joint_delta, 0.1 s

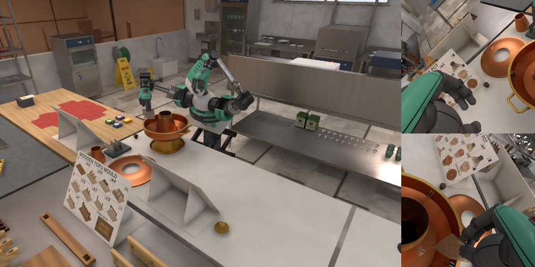R joints 134 42 -82 89 106 -80 8, 558 -99 290, 1 -1 -100, 72 69 0, 0, tips 15 42 124, 24 54 125, 7 54 125, -10 43 56, -22 42 51. L joints 151 48 -67 88 100 -115 38, 425 213 445, 0 -1 -100, -99 16 0, 24, tips 15 -27 125, 24 -66 125, 6 -66 125, -10 -40 66, -22 -39 60. Torso joints 131. Base. Camera 1607 1141 981, -69 -54 -48, -61 79 0

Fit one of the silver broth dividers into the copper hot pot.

R490511500522497509509500t503521491i498489495m498489494r500499500l501500500 L500501500501500500500499t500500500i500500500m500500500r500500500l500500500 B500500500
